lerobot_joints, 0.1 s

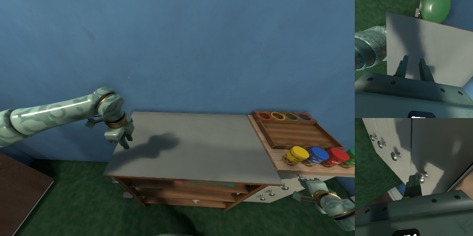R joints 62 81 -116 93 -15 -41 24, 388 -592 34, 63 -34 -69, 77 28 57, 0. L joints 85 52 -81 115 -135 110 115, 449 227 233, -1 -1 -100, 100 -3 -1, 30. Torso joints 274. Base. Camera 174 4 654, 72 4 -70, 5 -100 0
{"right_j1.pos": 61.5, "right_j2.pos": 81.5, "right_j3.pos": -115.6, "right_j4.pos": 93.2, "right_j5.pos": -14.6, "right_j6.pos": -40.8, "right_j7.pos": 23.5, "right_grip.pos": 0, "left_j1.pos": 85.1, "left_j2.pos": 52.1, "left_j3.pos": -81.5, "left_j4.pos": 115.1, "left_j5.pos": -135.1, "left_j6.pos": 110.3, "left_j7.pos": 114.9, "left_grip.pos": 27, "t1.pos": 273.5, "forward.pos": 0.0, "left.pos": 0.0, "turn_left.pos": 0.0}

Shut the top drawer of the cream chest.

{"right_j1.pos": 60.1, "right_j2.pos": 84.8, "right_j3.pos": -115.3, "right_j4.pos": 96.7, "right_j5.pos": -17.9, "right_j6.pos": -42.0, "right_j7.pos": 25.7, "right_grip.pos": 18, "left_j1.pos": 85.0, "left_j2.pos": 52.2, "left_j3.pos": -81.5, "left_j4.pos": 115.4, "left_j5.pos": -135.1, "left_j6.pos": 110.3, "left_j7.pos": 115.1, "left_grip.pos": 27, "t1.pos": 273.6, "forward.pos": 0.2, "left.pos": 0.0, "turn_left.pos": 0.1}
